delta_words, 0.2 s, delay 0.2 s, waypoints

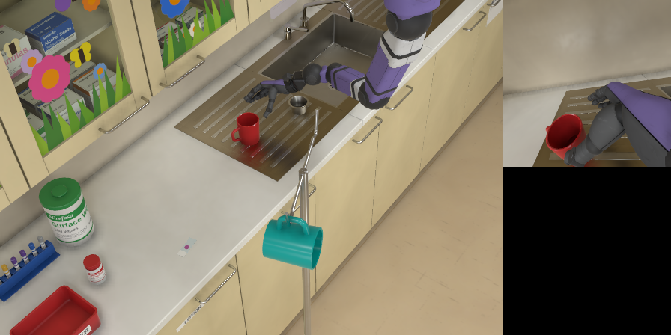R -96 1586 1899, -61 64 -46, -59 1 80, 93, tips 15 -10 122, 22 103 119, 4 105 123, -13 105 120, -28 102 98. Base. Camera 1703, -5 70 71, 100 7 0

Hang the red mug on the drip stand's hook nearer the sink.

R left 5 down 5 near 5 tipaway 0t500499500i500501500m500500500l500499500 B500500500
